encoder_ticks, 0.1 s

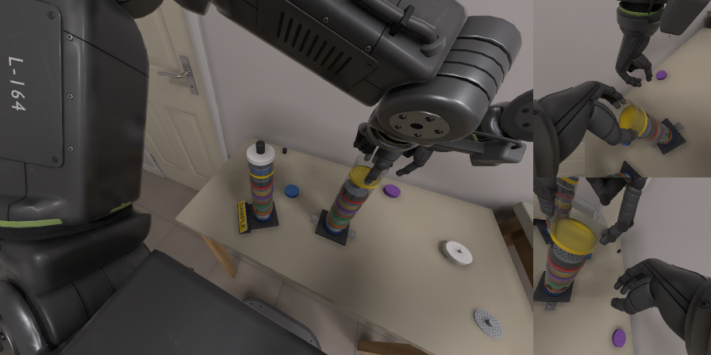R joints 124 45 -116 106 117 -47 -8, 502 -101 201, -1 0 -100, 50 87 0, 14, tips 13 26 105, 20 52 106, 5 53 105, -9 34 55, -18 33 50. L joints 144 12 -112 115 99 -67 98, 418 -37 250, -1 0 -100, -100 -1 1, 48, tips 13 -10 104, 20 -71 105, 5 -71 105, -9 -36 47, -18 -35 43. Torso joints 621. Base. Camera 124 34 489, 59 29 -75, 44 -90 0
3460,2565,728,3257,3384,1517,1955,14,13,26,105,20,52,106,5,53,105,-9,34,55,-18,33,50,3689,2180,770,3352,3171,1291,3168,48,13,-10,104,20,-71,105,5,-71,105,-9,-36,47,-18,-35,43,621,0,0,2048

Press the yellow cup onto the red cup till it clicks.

3460,2564,728,3257,3384,1517,1955,14,13,26,105,20,52,106,5,53,106,-9,34,55,-18,33,49,3690,2184,769,3356,3171,1291,3167,33,17,-53,87,18,-47,101,4,-47,98,-9,-36,46,-18,-34,44,621,0,0,2048
